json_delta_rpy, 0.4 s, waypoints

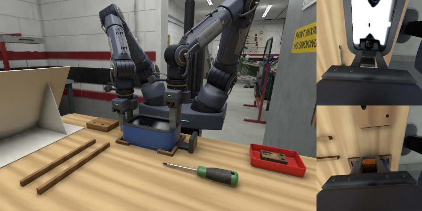R 429 -111 920, 0 0 -100, -100 0 0, 36. L 430 92 970, 0 -1 -100, -100 1 0, 40. Base. Camera 982 274 1198, -88 -39 -28, -41 91 1

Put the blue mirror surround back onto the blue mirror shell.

{"right": {"position": {"x": 0.4, "y": 0.5, "z": -3.5}, "rotation": {"roll": 0.3, "pitch": -0.2, "yaw": -0.5}, "grip": 0.01}, "left": {"position": {"x": -0.1, "y": -0.2, "z": -5.5}}}
